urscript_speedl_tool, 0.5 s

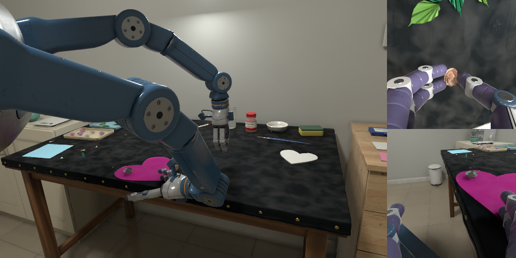R -162 404 727, -83 21 52, 53 -2 85, 126, tips 0 -75 146, 12 74 147, -12 74 146. L 91 359 897, 7 100 3, 40 -5 92, 13, tips 0 16 145, 12 -14 146, -12 -14 146. Camera 425, -2 30 95, 100 5 0

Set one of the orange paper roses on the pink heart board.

speedl(in_tool([0.000, 0.000, 0.000, 0.00, 0.00, 0.00]), a=5) # right
rq_move(0) # right
set_thumb([0.000, 0.000, 0.000]) # right
set_index([0.000, 0.000, 0.000]) # right
set_middle([0.000, 0.000, 0.000]) # right
speedl(in_tool([0.002, 0.001, -0.005, 0.00, 0.00, 0.00]), a=5) # left
rq_move(234) # left
set_thumb([0.000, 0.000, 0.000]) # left
set_index([0.000, 0.000, 0.000]) # left
set_middle([0.000, 0.000, 0.000]) # left
